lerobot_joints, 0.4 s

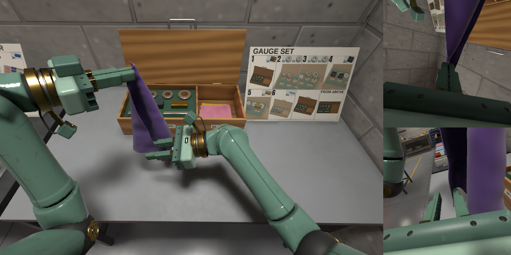R joints 22 5 -34 101 92 -73 -33, 397 108 182, 4 96 -27, 100 -5 -2, 25. L joints 27 -1 13 135 102 -117 -164, 442 128 392, 56 -81 -17, 83 56 1, 2. Torso joints 390. Base. Head 0 50. Camera 126 0 602, 64 0 -77, 0 -100 0
{"right_j1.pos": 21.6, "right_j2.pos": 5.4, "right_j3.pos": -34.0, "right_j4.pos": 100.9, "right_j5.pos": 92.3, "right_j6.pos": -72.6, "right_j7.pos": -33.1, "right_grip.pos": 23, "left_j1.pos": 27.4, "left_j2.pos": -0.6, "left_j3.pos": 12.9, "left_j4.pos": 135.5, "left_j5.pos": 102.4, "left_j6.pos": -117.1, "left_j7.pos": -164.0, "left_grip.pos": 2, "t1.pos": 390.0, "forward.pos": 0.0, "left.pos": 0.0, "turn_left.pos": 0.0, "pan.pos": -0.1, "tilt.pos": 50.0}

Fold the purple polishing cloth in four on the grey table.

{"right_j1.pos": 21.2, "right_j2.pos": 6.6, "right_j3.pos": -33.3, "right_j4.pos": 100.6, "right_j5.pos": 93.9, "right_j6.pos": -72.8, "right_j7.pos": -34.5, "right_grip.pos": 22, "left_j1.pos": 27.4, "left_j2.pos": -0.6, "left_j3.pos": 12.9, "left_j4.pos": 135.5, "left_j5.pos": 102.5, "left_j6.pos": -117.1, "left_j7.pos": -164.1, "left_grip.pos": 0, "t1.pos": 390.0, "forward.pos": -0.1, "left.pos": 0.1, "turn_left.pos": 0.0, "pan.pos": -0.1, "tilt.pos": 50.0}
